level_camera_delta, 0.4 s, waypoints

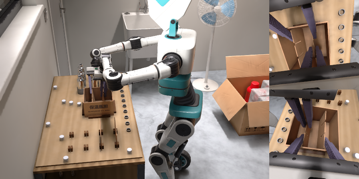R -246 1038 1702, 8 81 -58, -99 0 -13, 78. L -203 1028 1650, -10 99 -1, 99 10 13, 14. Base. Camera 1145, 0 51 86, 100 0 0

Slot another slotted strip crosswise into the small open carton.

R500500500500500500500 L503465481500500499500 B500500500
